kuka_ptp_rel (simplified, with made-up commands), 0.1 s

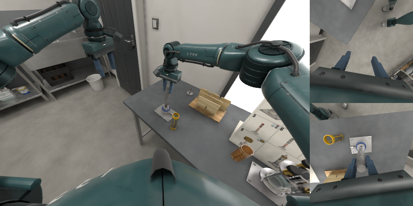R joints 100 6 -111 54 -70 81 -101, 581 -44 195, 0 0 -100, 57 82 0, 27. L joints 101 38 -81 75 94 -107 108, 541 241 327, 0 0 -100, -94 34 0, 63. Torso joints 421. Base. Head 3 45. Camera 111 4 551, 71 4 -70, 5 -100 0

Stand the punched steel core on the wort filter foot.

R: PTP_REL {A1 -0.53, A2 0.13, A3 -0.19, A4 0.39, A5 -0.33, A6 -0.63, A7 0.26}
R: GRIP(20.6)
L: PTP_REL {A1 0.00, A2 -0.03, A3 -0.01, A4 -0.05, A5 -0.01, A6 0.00, A7 -0.02}
